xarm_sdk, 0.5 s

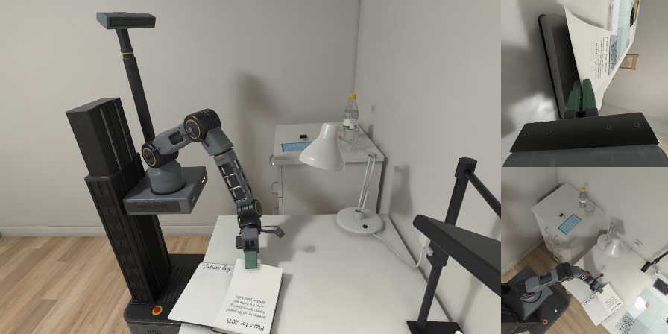R 461 -378 787, 7 -86 -51, 5 -50 86, 2. Camera 579 -1004 1435, -13 89 -43, 99 10 -9
arm.set_servo_cartesian([461.3, -378.4, 786.9, 120.3, 0.3, 4.9])
arm.set_gripper_position(15)

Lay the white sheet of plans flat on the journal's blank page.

arm.set_servo_cartesian([461.4, -378.5, 787.0, 120.4, 0.3, 4.9])
arm.set_gripper_position(141)
